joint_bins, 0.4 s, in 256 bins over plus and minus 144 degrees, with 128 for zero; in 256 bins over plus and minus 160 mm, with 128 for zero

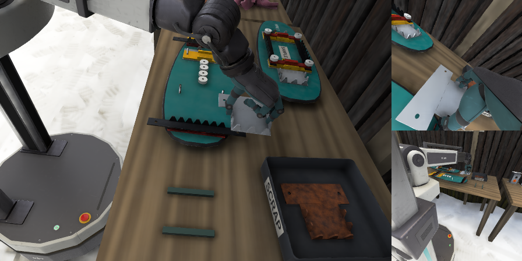R joints 17 87 107 11 -51 -16, 725 -160 957, 0 1 -100, 100 -7 0, 81, tips 15 0 123, 24 99 121, 7 91 123, -8 28 65, -17 31 56. Torso joints 693. Base. Camera 588 -587 1338, 3 68 -73, 99 7 10

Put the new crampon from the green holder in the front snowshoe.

128 128 128 128 128 128 179 128 128 128 128 128 128 128 128 128 128 128 128 128 128 128 128 67 169 128
